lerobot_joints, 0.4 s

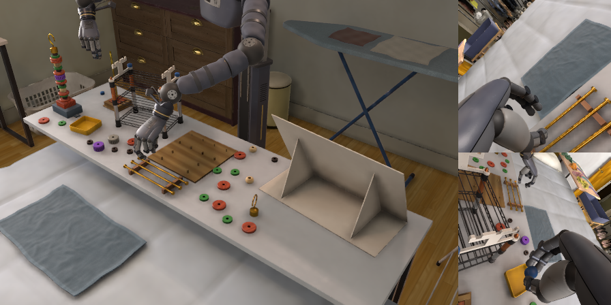R joints 80 32 -82 75 101 -58 -34, 621 -90 289, 0 0 -100, 34 94 0, 12, tips 15 34 124, 23 61 125, 6 60 125, -10 42 56, -22 42 51. L joints 54 49 -69 63 52 -40 34, 660 420 115, 0 0 -100, -99 -17 0, 27, tips 15 -26 124, 24 -68 126, 7 -68 126, -10 -40 66, -21 -39 60. Torso joints 815. Base. Camera 1143 1618 982, -47 -68 -57, -83 56 0
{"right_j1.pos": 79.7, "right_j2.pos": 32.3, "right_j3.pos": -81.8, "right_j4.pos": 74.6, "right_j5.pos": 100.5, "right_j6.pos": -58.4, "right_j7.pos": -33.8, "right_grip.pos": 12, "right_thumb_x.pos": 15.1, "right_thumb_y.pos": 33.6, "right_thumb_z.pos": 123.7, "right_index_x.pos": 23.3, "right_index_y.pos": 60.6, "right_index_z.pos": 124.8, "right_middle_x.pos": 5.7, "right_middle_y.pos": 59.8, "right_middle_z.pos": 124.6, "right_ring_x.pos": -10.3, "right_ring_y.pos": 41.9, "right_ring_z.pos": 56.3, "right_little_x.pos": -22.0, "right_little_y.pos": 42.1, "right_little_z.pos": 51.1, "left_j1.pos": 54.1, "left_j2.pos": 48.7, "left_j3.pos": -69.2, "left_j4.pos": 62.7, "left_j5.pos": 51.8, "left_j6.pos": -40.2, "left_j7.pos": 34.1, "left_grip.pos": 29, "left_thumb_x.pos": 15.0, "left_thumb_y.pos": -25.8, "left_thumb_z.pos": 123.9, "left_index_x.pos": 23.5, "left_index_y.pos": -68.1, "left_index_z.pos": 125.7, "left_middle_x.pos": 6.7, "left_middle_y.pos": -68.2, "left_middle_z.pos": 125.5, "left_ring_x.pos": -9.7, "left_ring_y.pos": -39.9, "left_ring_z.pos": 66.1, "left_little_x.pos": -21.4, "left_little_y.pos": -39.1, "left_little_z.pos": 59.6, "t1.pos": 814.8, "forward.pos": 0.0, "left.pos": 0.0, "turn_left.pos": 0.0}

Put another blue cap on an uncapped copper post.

{"right_j1.pos": 81.6, "right_j2.pos": 19.9, "right_j3.pos": -80.5, "right_j4.pos": 70.3, "right_j5.pos": 101.8, "right_j6.pos": -62.7, "right_j7.pos": -37.2, "right_grip.pos": 0, "right_thumb_x.pos": 15.3, "right_thumb_y.pos": 45.5, "right_thumb_z.pos": 119.8, "right_index_x.pos": 22.4, "right_index_y.pos": 55.5, "right_index_z.pos": 123.2, "right_middle_x.pos": 6.0, "right_middle_y.pos": 53.7, "right_middle_z.pos": 122.2, "right_ring_x.pos": -10.1, "right_ring_y.pos": 41.8, "right_ring_z.pos": 56.6, "right_little_x.pos": -21.5, "right_little_y.pos": 41.7, "right_little_z.pos": 51.2, "left_j1.pos": 54.1, "left_j2.pos": 48.8, "left_j3.pos": -69.2, "left_j4.pos": 62.8, "left_j5.pos": 51.8, "left_j6.pos": -40.2, "left_j7.pos": 34.1, "left_grip.pos": 28, "left_thumb_x.pos": 15.1, "left_thumb_y.pos": -25.6, "left_thumb_z.pos": 123.9, "left_index_x.pos": 23.5, "left_index_y.pos": -68.1, "left_index_z.pos": 125.7, "left_middle_x.pos": 6.7, "left_middle_y.pos": -68.3, "left_middle_z.pos": 125.6, "left_ring_x.pos": -9.7, "left_ring_y.pos": -39.9, "left_ring_z.pos": 66.2, "left_little_x.pos": -20.8, "left_little_y.pos": -39.1, "left_little_z.pos": 58.9, "t1.pos": 814.7, "forward.pos": 0.0, "left.pos": 0.0, "turn_left.pos": 0.0}
